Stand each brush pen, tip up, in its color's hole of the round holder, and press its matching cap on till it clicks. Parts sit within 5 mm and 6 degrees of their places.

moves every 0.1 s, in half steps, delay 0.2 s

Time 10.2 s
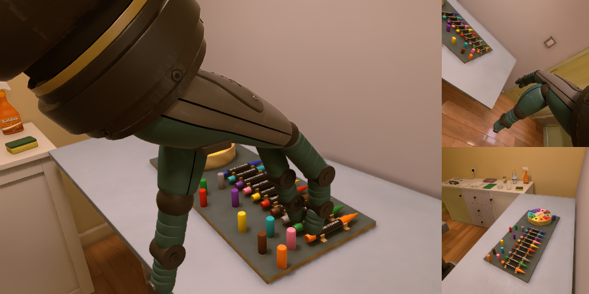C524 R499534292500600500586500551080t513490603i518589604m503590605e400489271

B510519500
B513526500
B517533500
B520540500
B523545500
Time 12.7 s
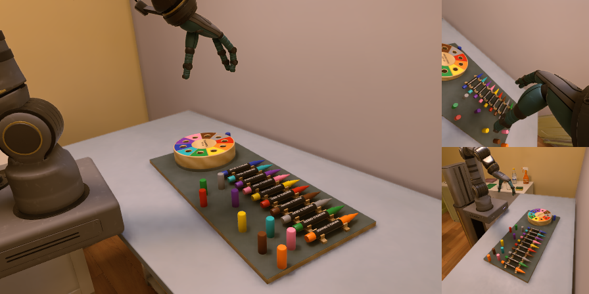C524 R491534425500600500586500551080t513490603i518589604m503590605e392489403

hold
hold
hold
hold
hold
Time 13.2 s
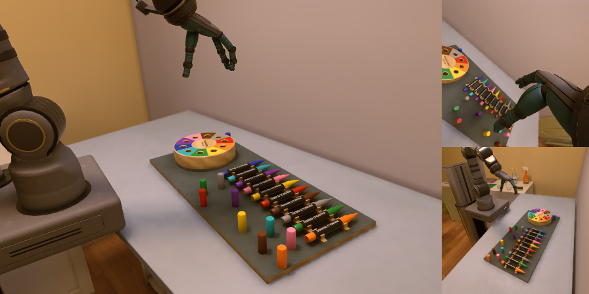C524 R491534427500600500586500551080t513490603i518589604m503590605e392489407

R508498504503500498500
R518496516508498494500
R533490531514498488500
R549484547522498483500
R564478558529500475500e530496509
R581472566536502471500e538496513
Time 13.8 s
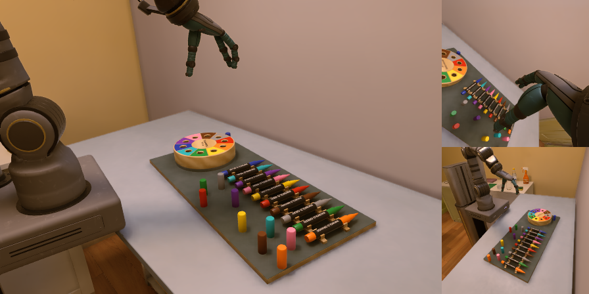C524 R493534430503600504586496551080t513490603i518589604m503590605e393489407

R595466566540510466500e545496516
R608462560543518464500
R617464548543530464500
R624474529542540466500
R627488508538552474500
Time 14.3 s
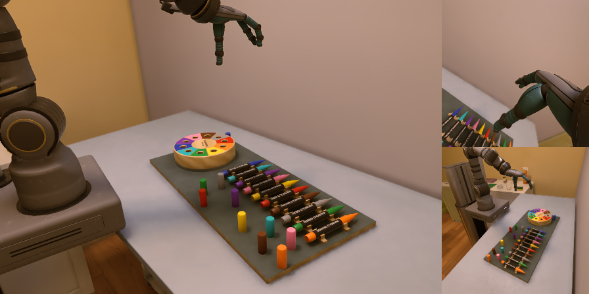C524 R509528443523594526584468544080t513490603i518589604m503590605e401488409

R624508486530562480500
R616522467515572487500
R600532459493574493500
R574538459470570506500
R546552461456564525500e568520522
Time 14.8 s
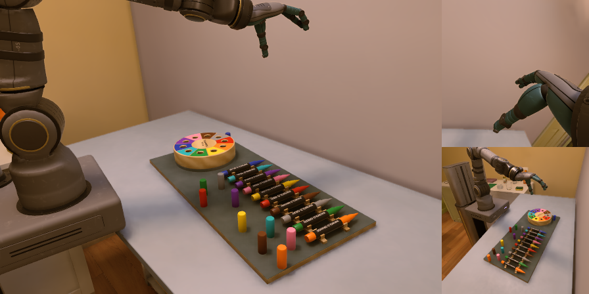C524 R535525445550580534584446505080t513490603i518589604m503590605e414489413

R521582449461564546500
R507620425477572559500
R496648401496584561500
R487660388507594556500
R473652390507594546500
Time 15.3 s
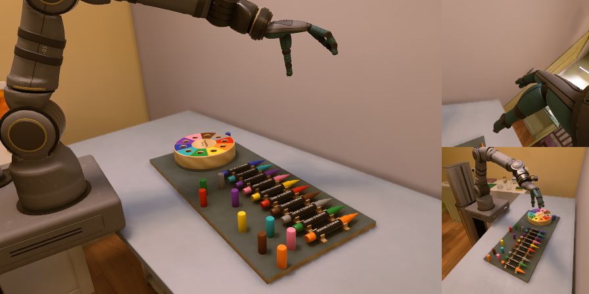C524 R545538434542591492587458475080t513490603i518589604m503590605e428493417

R465634403504588538500
R460610420500574532500
R464584440498558526500
R470558460497542517500
R480536475498526511500
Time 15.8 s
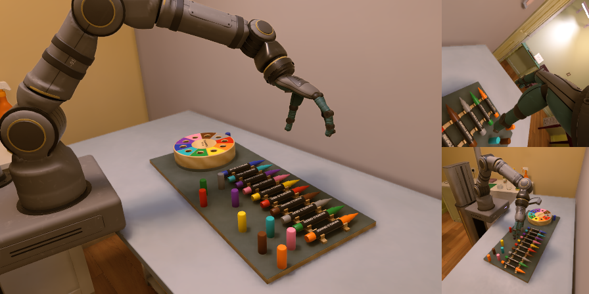C524 R540565414505598483568484428080t513490603i518589604m503590605e445504420

hold
hold
hold
hold
R500502500t500504501i500497501m500496500
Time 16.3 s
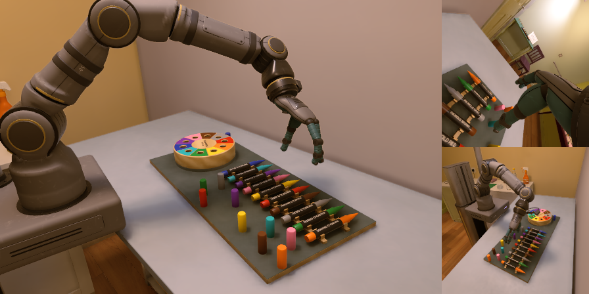C524 R534575408490598483550490414080t513490603i518589604m503590605e450508421

R501508502t500509501i500491501m500490500
R504516502t500511501i500489501m500488500
R505524504t500513500i500488500m500488500
R508532504t500511500i500489500m500488500
R508540504t500512500i500489500m500488500
R509548506t500513500i500489500m500488500
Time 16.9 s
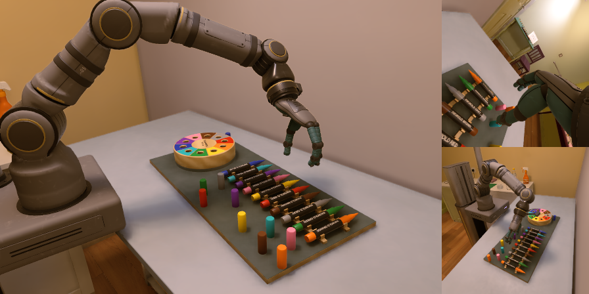C524 R535578408490598482550490414064t513501605i518577606m503578605e451509421

R509554506t500512500i500489500m500488500
R510558508t500504500i500498500m500499500
R512558507t501515497i500490498m500495499
R512558507t500502500i500496500m500497500
R512560507t500507499i500493499m500496499
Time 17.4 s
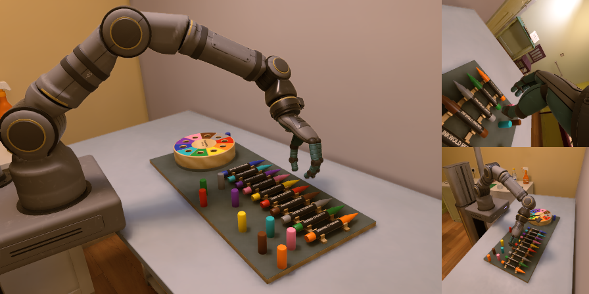C524 R536587409490598483550490414032t513517605i518562606m504562605e455514422

R510560508t501516495i500487497m500492498
R512558507t500498500i500501500m500499500
R510554508m500501501
R509550506t499489503
R509544506
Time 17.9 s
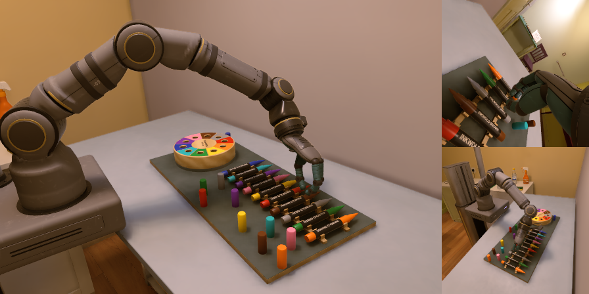C524 R538598410490598483550490414011t513530602i518551604m504556604e459521423

R508536504
R507526503
R504518502
hold
hold
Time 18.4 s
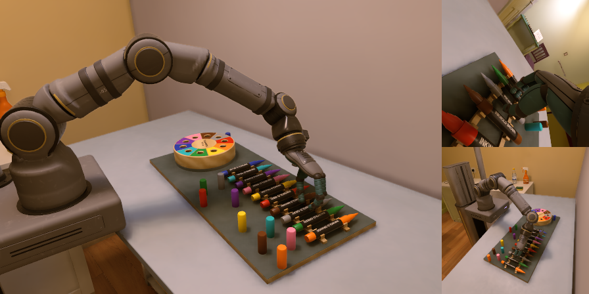C524 R540607412490598482550490414026t513520605i518558605m503559605e462527424

hold
hold
R499510498500502500500t500507500i500496500m500495500
R500520500
R500520500t500507500i500496500m500495500
Rt500506500i500496500m500495500
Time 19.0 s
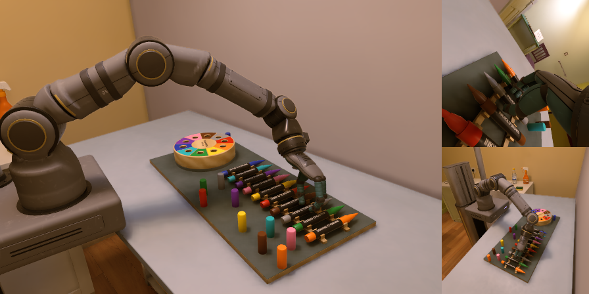C524 R541609412490598483550490414024t513521605i518558605m503558605e463528424

Rt500505500i500496500m500495500
Rt500500499i500496500m500499500
Rt500503499i500499500m500499499
Rt501508498i500498499m500497499
Rt501512496i500495498m500496498
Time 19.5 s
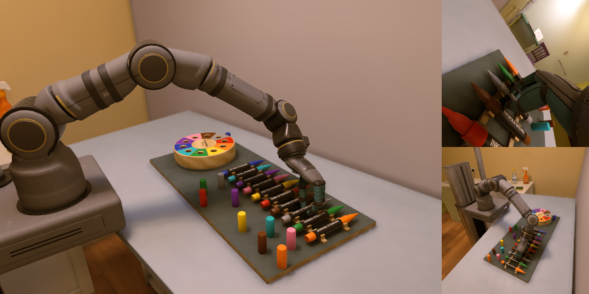C524 R541612412490598483550490414013t512527605i518553605m503553606e463530425

Rt501513496i500494498m500495498
hold
Rt501511497
R502494499
R500484500i499494498
R495464506503500493500
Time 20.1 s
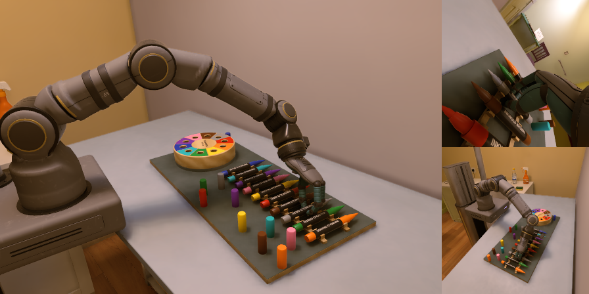C524 R541612412490598483550490414011t512529604i518552605m503553605e463530425

R486438519509500484500
R475422538516500474500
R463416559522500465500
R451422577523500460500
R442434593527498458500
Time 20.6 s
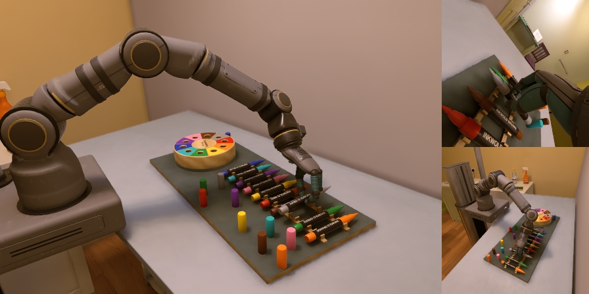C524 R539604415497599486549490413011t513529605i517552605m503553605e459522425

R438446600527498458500
R435454604528498456500e417438527
R433462608528500456500
R434468610528500456500
R433474611528500456500
